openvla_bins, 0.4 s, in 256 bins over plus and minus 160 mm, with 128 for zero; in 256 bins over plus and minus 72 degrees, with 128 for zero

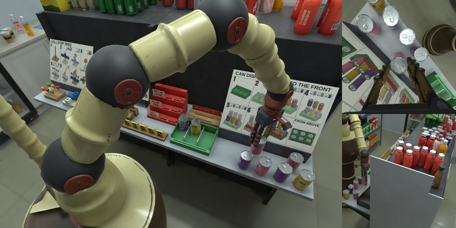R 401 112 864, 7 72 69, -90 34 -26, 51. Base. Camera 1702, -6 -72 -69

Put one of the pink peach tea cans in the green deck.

89 100 131 131 160 159 87 128 128 128
